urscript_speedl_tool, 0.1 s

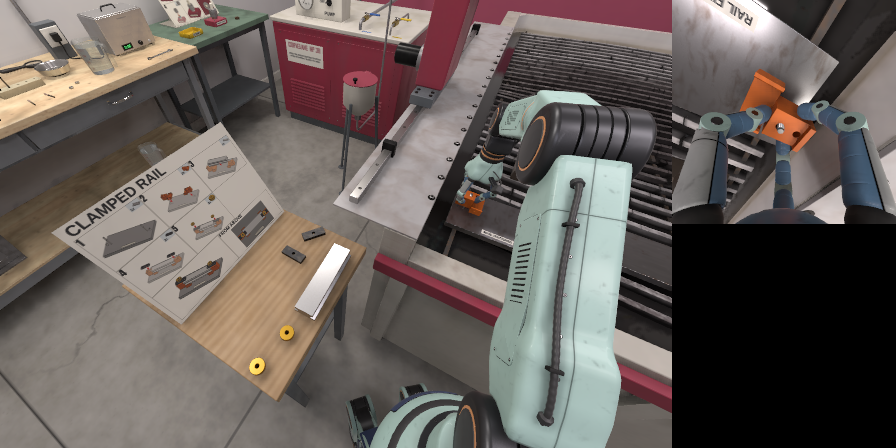R 412 592 572, 0 100 0, -87 0 50, 36, tips 0 -24 146, 23 12 146, -24 12 145. Base. Head -12 52. Camera 1512, 0 79 62, 100 0 0

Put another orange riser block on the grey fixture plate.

speedl(in_tool([0.000, -0.001, 0.046, 0.00, 0.00, 0.00]), a=5)
rq_move(218)
set_thumb([0.000, 0.000, 0.000])
set_index([0.000, 0.000, 0.000])
set_middle([0.000, 0.000, 0.000])
set_base([0.000, 0.000, 0.00])
set_head([0.00, 0.00])
